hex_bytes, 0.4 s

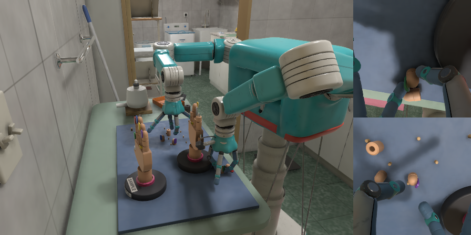R -18 448 879, 0 100 0, 30 0 -95, 30, tips 0 -21 123, 96 0 108, 0 22 123, -96 0 109. L 142 495 691, 0 100 -1, -94 0 33, 19, tips 0 16 123, 93 0 111, 0 -17 123, -93 0 112. Base. Camera 526, -1 41 91, 100 1 0

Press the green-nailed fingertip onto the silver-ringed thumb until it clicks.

800800800800800800C47800800800800800800800800800800800800800800800800800800FFE8007997C87ED80080F8008997AC80F80080E800800800
